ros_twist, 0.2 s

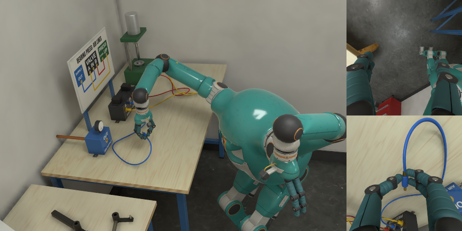R 435 -313 917, -1 -8 -100, 100 2 -1, 7, tips 0 -12 144, 12 11 146, -12 14 146. L 346 516 1185, 0 0 -100, 0 -100 0, 126, tips 0 75 145, 12 -74 147, -12 -74 147. Base. Camera 900 1056 1989, -34 -75 -56, -88 47 -10

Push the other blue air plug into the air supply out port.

right_twist: {linear: {x: 0.125, y: -0.079, z: -0.011}, angular: {x: 0.00, y: -0.03, z: 1.34}}
right_gripper: {position: 0.000}
right_thumb: {thumb_x: 0.000, thumb_y: 0.000, thumb_z: 0.000}
right_index: {index_x: 0.000, index_y: 0.000, index_z: 0.000}
right_middle: {middle_x: 0.000, middle_y: 0.000, middle_z: 0.000}
left_twist: {linear: {x: 0.000, y: 0.000, z: 0.000}, angular: {x: 0.00, y: 0.00, z: 0.00}}
left_gripper: {position: 0.126}
left_thumb: {thumb_x: 0.000, thumb_y: 0.000, thumb_z: 0.000}
left_index: {index_x: 0.000, index_y: 0.000, index_z: 0.000}
left_middle: {middle_x: 0.000, middle_y: 0.000, middle_z: 0.000}
cmd_vel: {linear: {x: 0.000, y: 0.000}, angular: {z: 0.00}}
